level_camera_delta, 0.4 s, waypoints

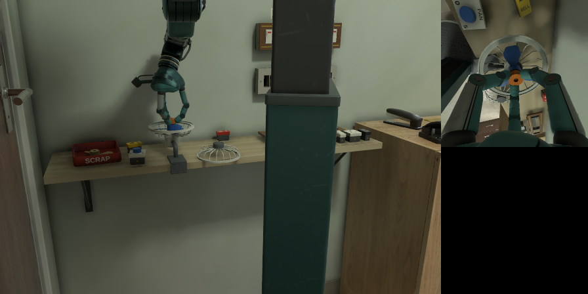R -153 253 1164, 3 99 11, 43 -12 89, 19, tips 0 -16 151, 17 10 152, -14 8 151. Base. Camera 365, 0 28 96, 100 1 0

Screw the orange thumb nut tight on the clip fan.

R497499504502609500497t500527483i466480474m531482475 B500500500
